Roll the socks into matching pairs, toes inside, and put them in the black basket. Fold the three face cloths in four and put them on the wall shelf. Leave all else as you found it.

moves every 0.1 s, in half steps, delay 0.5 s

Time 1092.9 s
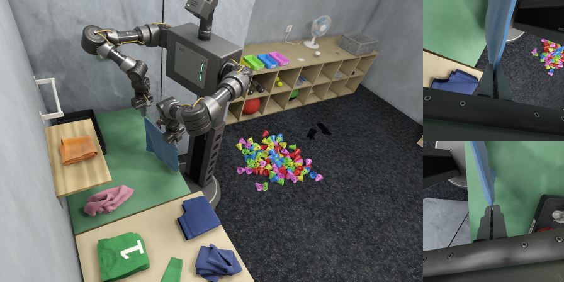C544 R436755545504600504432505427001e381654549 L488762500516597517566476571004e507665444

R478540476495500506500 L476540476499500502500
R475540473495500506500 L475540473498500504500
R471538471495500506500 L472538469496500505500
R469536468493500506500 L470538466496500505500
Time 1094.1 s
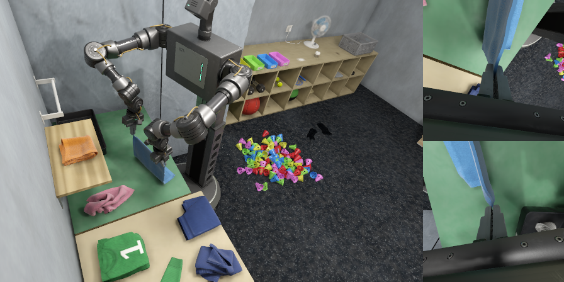C544 R422779530493600493432490427001e379674552 L473787484512598513567482572004e504680447

R454538457493500506500 L455538455494500504500
R456536453493500506500 L453538454495500506500
R461534455493500506500 L459538456495500506500
R466530460 L465532457493500506500
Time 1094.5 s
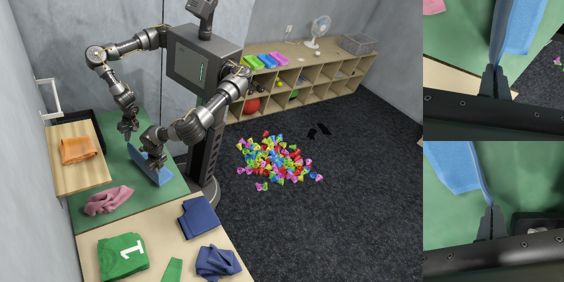C544 R415786522490599489432485428001e380679553 L466794476509599510568487572004e502684449

R469526468496500505500 L468526465492500507500
R476518476 L474518475492500507500
R486510487 L485510484492500507500e506516501
R502498501 L499500497489500508500
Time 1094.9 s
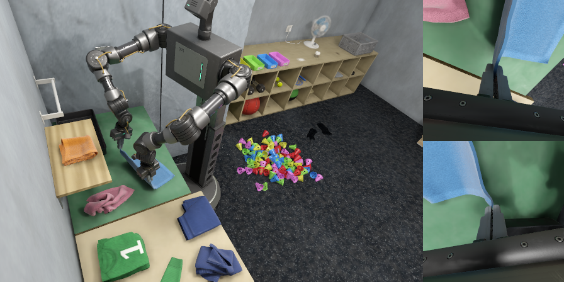C544 R406794513486598485433480429001e380686555 L457802467506600506568492573004e498690454

R514490513499500502500 L511490510489500510500
R526480525e494488504 L522480524488500512500
R534476536e492484503 L529474531488500512500
R538478542e494488504 L536478537487500514500
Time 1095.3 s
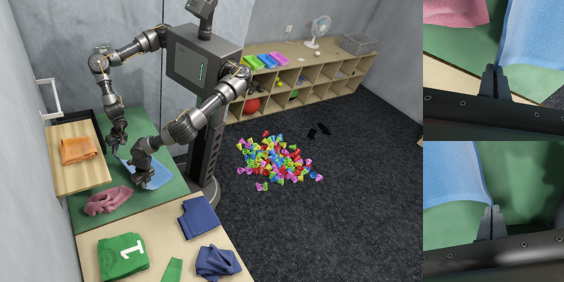C544 R401799507484597483433477429001e382689554 L451807461502600502569498573004e495694459

R538486542e494494504 L535486538488500512500
R537496539 L536494537488500512500
R539506540 L535502538488500512500
R540512543 L538510537487500514500
